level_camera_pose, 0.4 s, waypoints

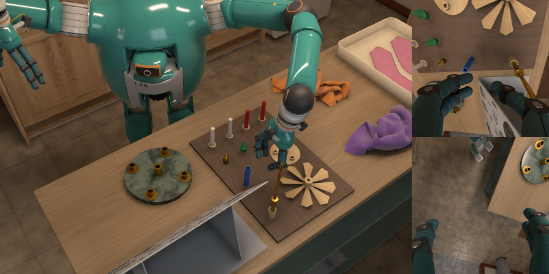R -492 746 901, 0 100 0, 84 0 -55, 126, tips 0 -75 146, 12 74 147, -12 74 147. L 166 939 763, -22 97 2, 42 12 -90, 28, tips 0 26 145, 12 -19 146, -12 -19 146. Base. Camera 1115, 0 74 67, 100 0 0
R377686475500600500584500445126t500500500i500500500m500500500 L542735441478597502542512410028t500500500i500500500m500500500 B500500500

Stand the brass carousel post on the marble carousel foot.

L552758427474596489580515442027t500497501i500497501m500497501
